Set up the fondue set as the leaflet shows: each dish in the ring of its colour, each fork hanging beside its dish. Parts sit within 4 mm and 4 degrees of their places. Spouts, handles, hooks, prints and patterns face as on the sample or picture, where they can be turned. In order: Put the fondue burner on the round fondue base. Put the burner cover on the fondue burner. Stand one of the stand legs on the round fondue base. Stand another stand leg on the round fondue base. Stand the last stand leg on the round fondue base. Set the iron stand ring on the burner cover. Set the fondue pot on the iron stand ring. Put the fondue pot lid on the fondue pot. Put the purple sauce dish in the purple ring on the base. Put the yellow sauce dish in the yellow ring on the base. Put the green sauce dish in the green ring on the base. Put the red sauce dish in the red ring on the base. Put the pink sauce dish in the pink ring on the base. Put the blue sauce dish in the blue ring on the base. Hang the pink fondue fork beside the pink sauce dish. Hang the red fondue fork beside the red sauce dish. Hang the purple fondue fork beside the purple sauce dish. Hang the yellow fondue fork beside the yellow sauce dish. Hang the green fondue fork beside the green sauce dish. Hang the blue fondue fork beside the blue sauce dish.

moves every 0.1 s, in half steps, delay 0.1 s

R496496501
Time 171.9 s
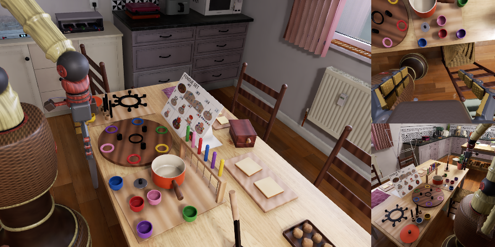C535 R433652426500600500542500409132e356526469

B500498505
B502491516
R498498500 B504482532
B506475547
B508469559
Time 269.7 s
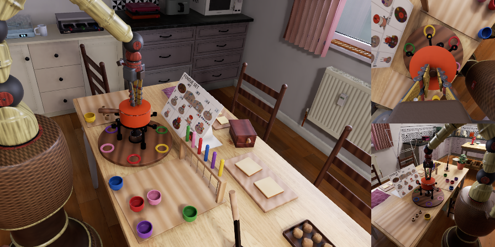C535 R457669529500600500450500414020e388533486

R498502498
R498498498
hold
hold
R498498498500500500513
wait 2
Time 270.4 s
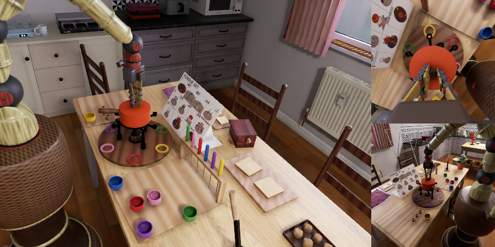C535 R457670529500600500450500413020e388533487

hold
hold
hold
hold
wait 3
R500490498
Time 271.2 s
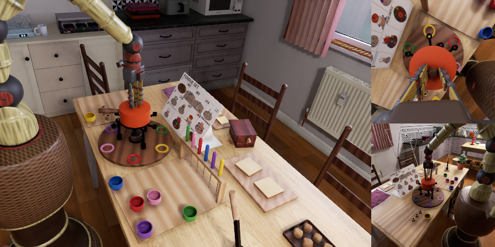C535 R456670529500600500450500413033e388533487

R499478496
R501458486
R504448469500500500540
R511462441500498500540
R517486415500498500540
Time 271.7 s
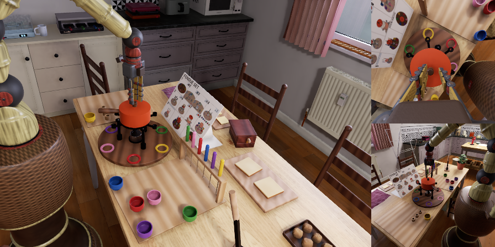C535 R458662525501600500450500413033e385531483

R522512398500498500540
R524522392500498500537
R524528390e528502474
R522528390498498500500
R520528390
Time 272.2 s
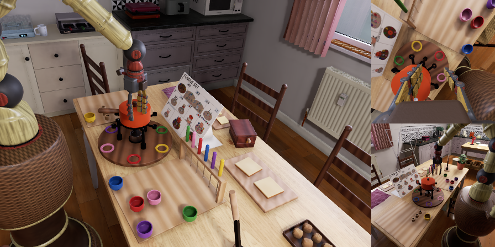C535 R464667498500600501452501413066e386530475

R520528390498498498500
R522526390498498498500
R522526390498498498500
R522528390
R522528390498498498500
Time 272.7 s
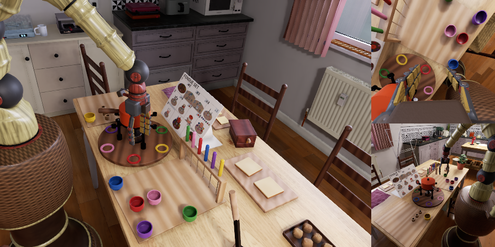C535 R469674471500600502453501412074e393532466

R522526390496496499500
R522526390
R521528392498498500500
R520528390
R522526390498498498500
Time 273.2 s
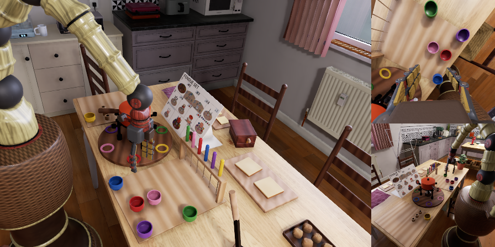C535 R476682440499600501455501411074e403538455

R522528390
R521530392498498498500
R521536394498496498500
R522542398
R517550407
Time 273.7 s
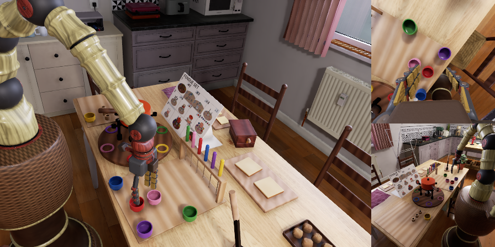C535 R482691411500600501457501410074e413546440

R513558437
R506562466
R500558488
R498550498
R498534500
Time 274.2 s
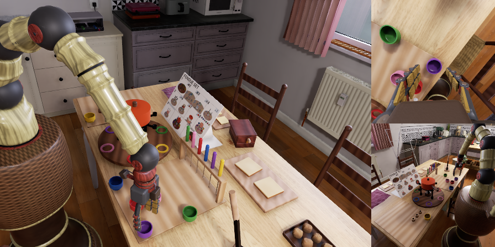C535 R485707399500600501457501410074e421558430

R498516500
hold
R498498500
hold
hold
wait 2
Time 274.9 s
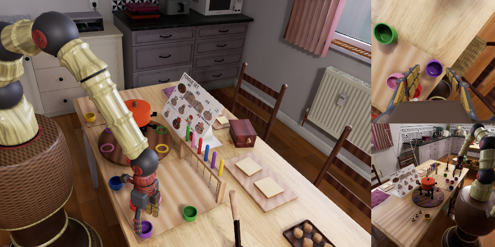C535 R485711399500600500457500410074e423561429

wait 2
R496500499
R495508497
R493522497
R493532497500498500500
R494532499
R498524498500500500460
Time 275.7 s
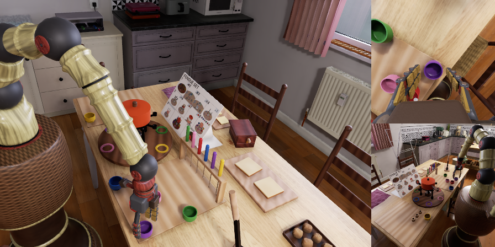C535 R484715398500600500458500409074e425564428

R498512500500500500460
R498504500500500500460
hold
hold
R498496498500500498460
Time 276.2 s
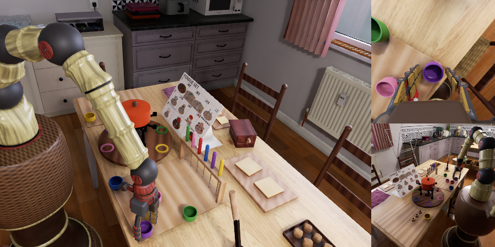C535 R484719398500600500458500409069e427567427

R498496498500500498460
R498496500500500500460
R498496500500500500490
R498496500500500500490
R498496500500500500490
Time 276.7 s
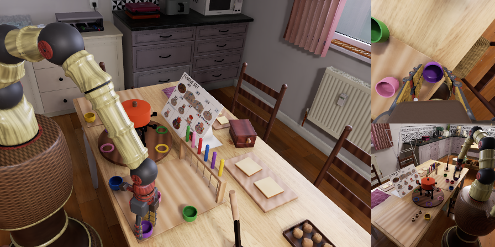C535 R484719398500600500458500409054e427567427

hold
hold
hold
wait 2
R496488499
R496476501
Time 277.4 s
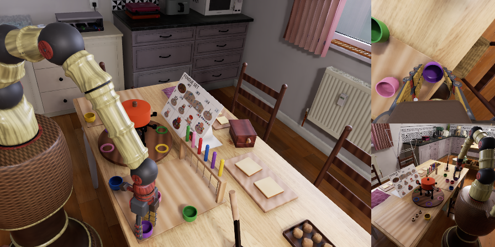C535 R484719398500600500458500409054e427567427

R495452507
R491430516
R482414532
R473408550500498500500
R464416570
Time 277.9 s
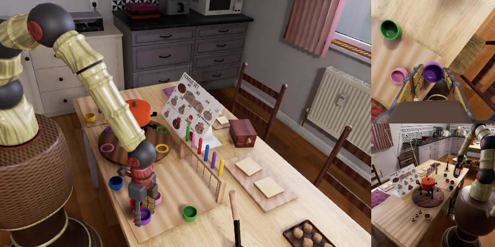C535 R482704403501600500458500409054e420557431

R461430583500498502500
R456446590502496502500
R455456594502496502500
R453464598502496502500
R452470601
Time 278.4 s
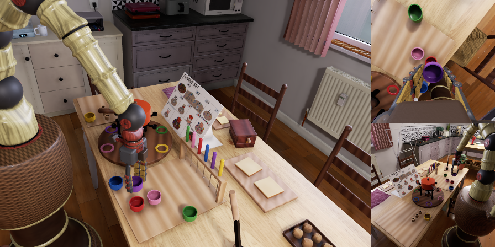C535 R471688426501600499461500408054e406541446

R452472601502498502500
R452472601502496502500
R452472601
R450474601502496502500
R450474601
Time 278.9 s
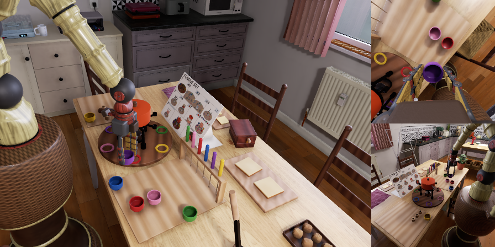C535 R459681453500600499463499407054e393533459

R452472601502496502500
R452472601
R452472603502496502500
R452472603
R452472601502496502500
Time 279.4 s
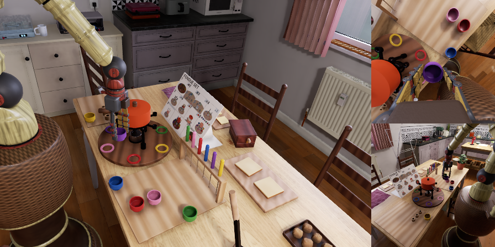C535 R447674480500600499467499406054e379528468

R452472601
R450472601504496501500
R452472601
R454472602502496502500
R454474602
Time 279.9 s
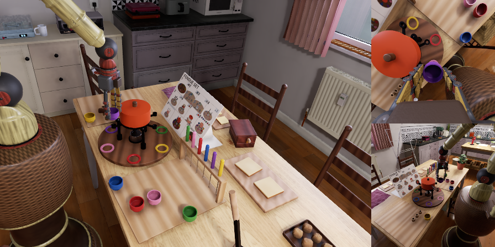C535 R435667507501600499469499405054e369525472

R454476602502496502500
R452484603
R454496602502496502500
R459520597
R466546588502496502500
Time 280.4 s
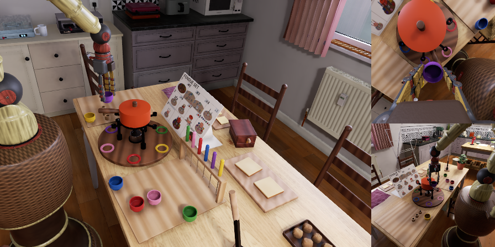C535 R423664534501600499473499404054e367525478

R479576563
R491596536
R502608512
R510610498504500499500
R511610492
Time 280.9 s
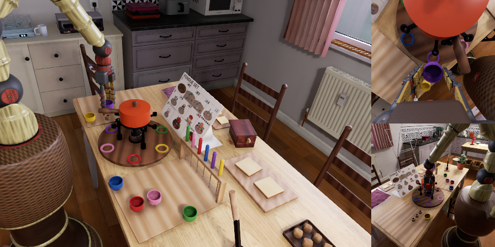C535 R420687546500600499474499403054e378534496

R511604492
R507582495
R505558495
R503532495
R501516496
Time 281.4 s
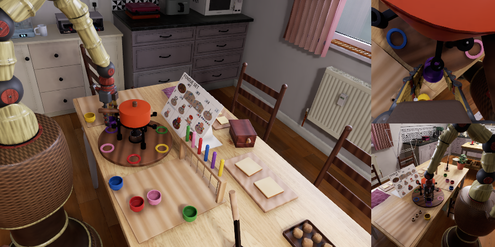C535 R422709545500600500474500403054e390546508

R500504498
hold
hold
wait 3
R501498496
hold
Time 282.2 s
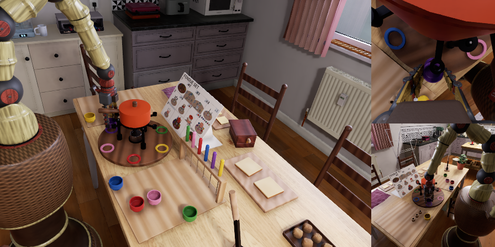C535 R422711545500600500474500403054e391548510

hold
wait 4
R502504498
R501510496
R499516496
R500516498
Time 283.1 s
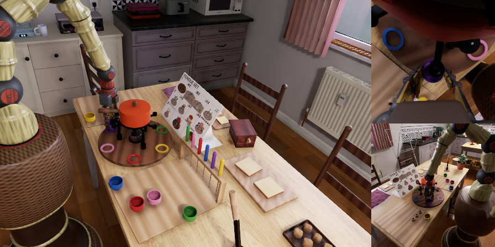C535 R422713545500600500474500403054e392549510

R500512498
R500508498
hold
hold
hold
R500498498500500500513
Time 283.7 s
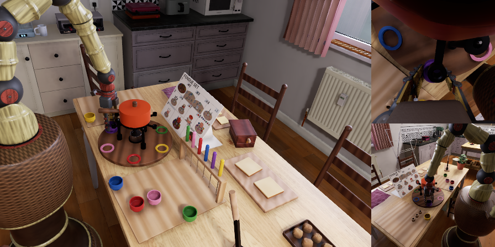C535 R422716545500600500474500403054e393551512

hold
hold
hold
hold
hold
hold
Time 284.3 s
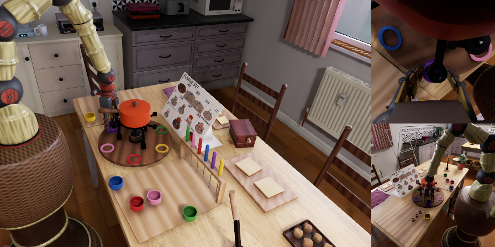C535 R422716545500600500474500403067e393551512

hold
R500490498
R498482498
R491462504
R479444510500500502500
R460432524501500506500
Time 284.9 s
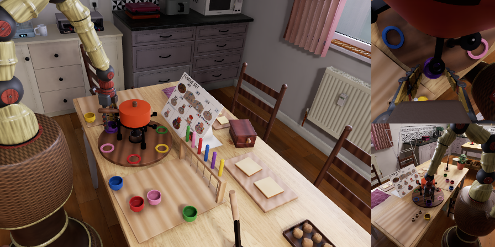C535 R421711546500600500474500403067e391549510

R439438534501500508507
R424460549504500511500
R415486555503500514500
R413506557503500516500
R417514556505500515500
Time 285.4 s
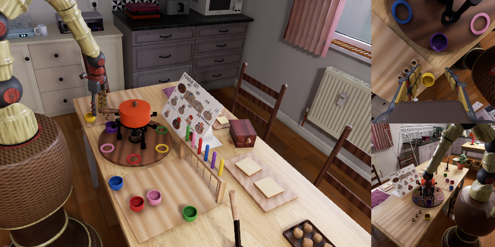C535 R402701557492600502474500403067e380542509

R429516546505500513500
R447516532504500511500
R470522516
R489526504
R498520498
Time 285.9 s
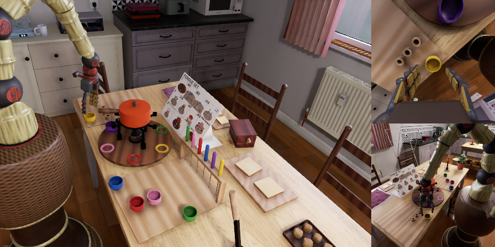C535 R388707567484599504474500403074e377546517

R500510498
hold
hold
R502498498
hold
hold
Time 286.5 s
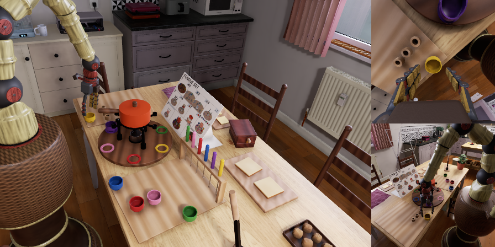C535 R388709567484599504474500403074e378549519

hold
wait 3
R500502498
R499510496
R499524496
R501536496
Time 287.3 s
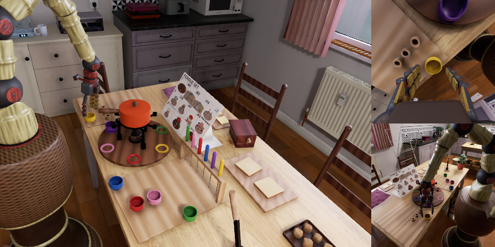C535 R388710567484599504474500403074e378550520

R501536496
R500530498500500500460
R500516498502500500460
R499506496502500500460
R502498498
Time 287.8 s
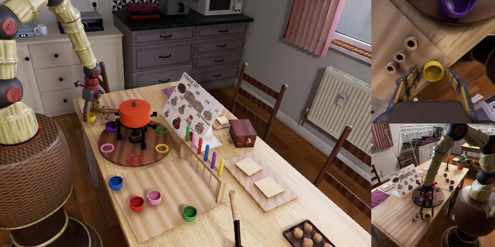C535 R388719567483599504474500403074e380556524

R500498498500500500460
R500498498500500500460
R500498498500500500460
R500498498500500500490
R500498498500500500490
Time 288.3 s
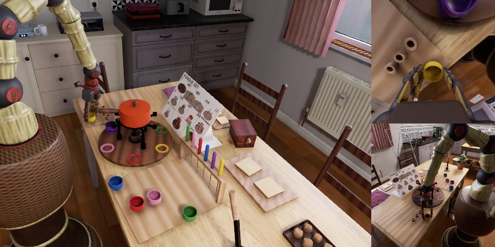C535 R388719567484599505474500403055e381556525

R500498498500500500490
hold
hold
hold
hold
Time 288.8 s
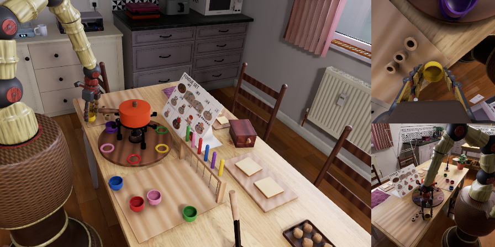C535 R388719567484599504474500403054e381556525

hold
R501490496
R501476496
R502450498
R503428495
R507404495
R511392492
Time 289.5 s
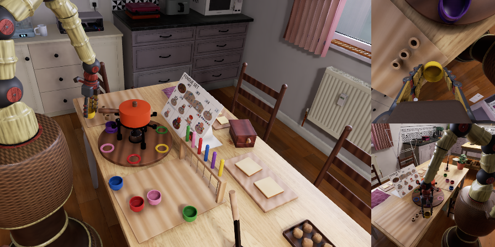C535 R389710567484599505474500403054e378549519

R518388488
R526390485
R535392481
R544398475
R557408469
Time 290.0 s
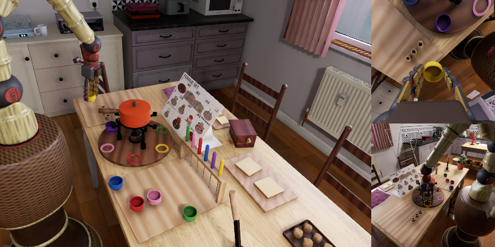C535 R393685564484599505474501403054e372534501

R570416462
R582432458
R591450452
R596468449
R600478447
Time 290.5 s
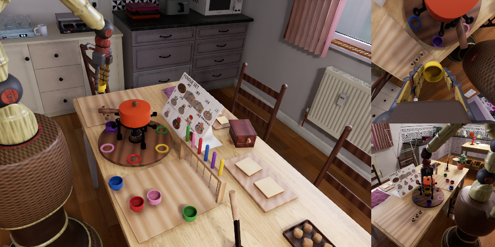C535 R413663554483598505474501403054e373528489

R600484447
R600484447
R600486445
R602486446
R602486446
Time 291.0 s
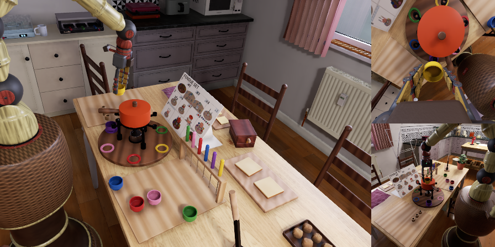C535 R436659542483598505474500403054e382529486

R602486446
R600488447
R600488447
R600492447
R598500447
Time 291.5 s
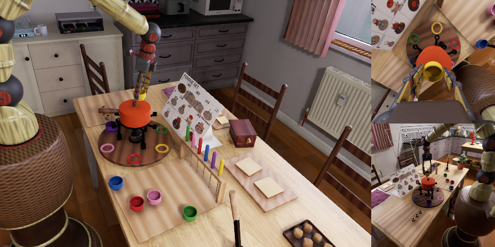C535 R466655527483598505474500403054e396533485

R596518449
R589536453
R572564460
R551584470
R525600483500500498500
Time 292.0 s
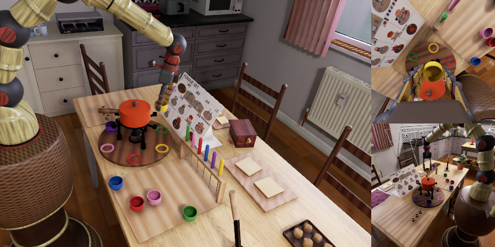C535 R490663514482598505474500403054e414543484

R507608495
R494612501
R489610504
R487606505
R487600505
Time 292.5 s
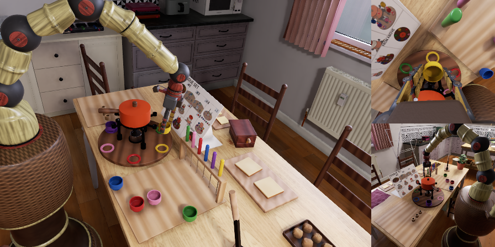C535 R493691512483598504474500403054e427556486

R489578504
R490554502
R494528501
R496514501
hold
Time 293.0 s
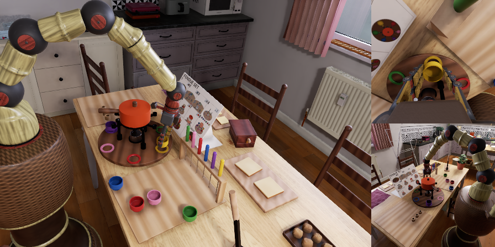C535 R491710513483598504474500403054e433566489

hold
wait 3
R496496501
R494496501
hold
hold
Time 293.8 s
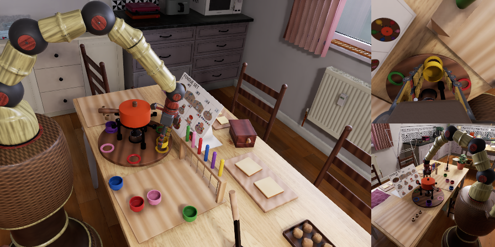C535 R491711513483598504474500403054e433567489

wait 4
R498502498
R500508498
R500514498
R498516498
R498512498
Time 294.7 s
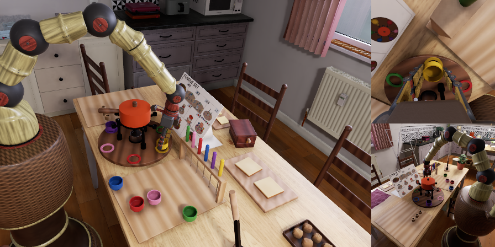C535 R491713513483598504474500403054e434568489

R498506500
hold
hold
R498498500500500500513
hold
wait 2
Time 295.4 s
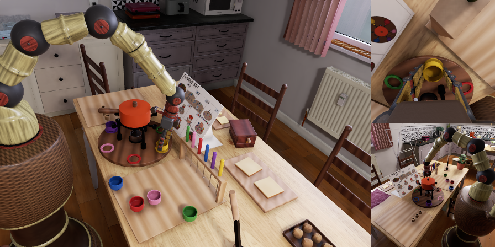C535 R491716513483598504474500403054e435570490

hold
R496496499
hold
hold
hold
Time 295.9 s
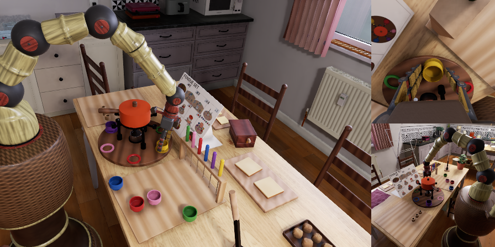C535 R491716513483598504474500403067e435570489

hold
R500490500
R500478498
R503456495
R506434489
R512412475
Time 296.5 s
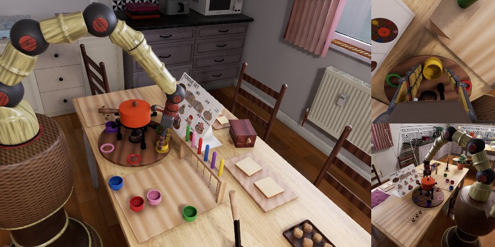C535 R492713513483598504474500403067e434567489

R517406460500500498507
R525412440
R530430421499500496500
R533454406497500496500
R534474400497500496500
